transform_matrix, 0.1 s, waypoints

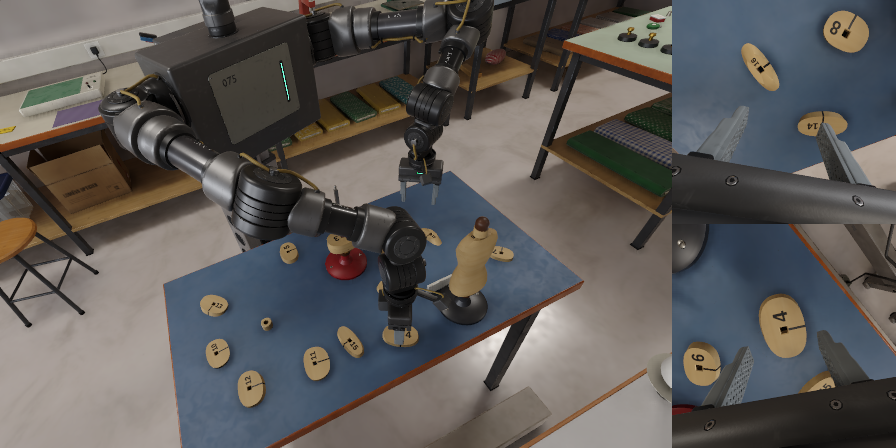R 613 -75 58, 0 0 -100, 61 -80 0, 69. L 431 241 122, 0 0 -100, -87 -50 0, 73. Base. Camera 861 -409 809, -56 44 -71, 70 71 -11
right matrix: 0.795 0.606 0.000 0.613 0.606 -0.795 0.002 -0.075 0.001 -0.002 -1.000 0.058; gripper: 0.069
left matrix: 0.499 -0.867 0.000 0.431 -0.867 -0.499 -0.004 0.241 0.003 0.002 -1.000 0.122; gripper: 0.073
base: 0.000 0.000 0.000

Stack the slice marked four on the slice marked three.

right matrix: 0.794 0.609 0.001 0.613 0.609 -0.794 0.005 -0.075 0.004 -0.003 -1.000 0.017
left matrix: 0.499 -0.866 0.000 0.431 -0.866 -0.499 -0.004 0.241 0.003 0.002 -1.000 0.123
